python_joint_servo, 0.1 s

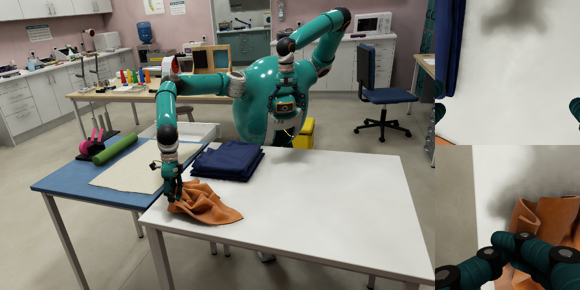R joints 96 100 -102 74 -72 59 28, 466 -641 876, 14 -10 -98, -79 59 -18, 0, tips 0 -1 143, 12 -6 141, -12 9 145. L joints 157 26 -103 89 -40 73 137, 354 -121 1085, 1 0 -100, 54 84 0, 112, tips 0 65 145, 12 -64 147, -12 -64 147. Torso joints 435. Base. Camera 1380 -709 1476, -88 24 -41, 31 95 -10
right.servo_j([1.676, 1.744, -1.788, 1.296, -1.256, 1.028, 0.489])
right.gripper.move(0.000)
right.move_thumb(0.000, -0.001, 0.143)
right.move_index(0.012, -0.006, 0.141)
right.move_middle(-0.012, 0.009, 0.145)
left.servo_j([2.732, 0.445, -1.790, 1.548, -0.695, 1.267, 2.392])
left.gripper.move(0.112)
left.move_thumb(0.000, 0.065, 0.145)
left.move_index(0.012, -0.064, 0.147)
left.move_middle(-0.012, -0.064, 0.147)
torso.move(0.435)
base.move(0.000, 0.000, 0.000)

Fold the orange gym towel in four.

right.servo_j([1.697, 1.844, -1.785, 1.490, -1.437, 0.920, 0.675])
right.move_thumb(0.000, 0.025, 0.124)
right.move_index(0.012, -0.018, 0.133)
right.move_middle(-0.012, -0.016, 0.133)
left.move_index(0.012, -0.064, 0.146)
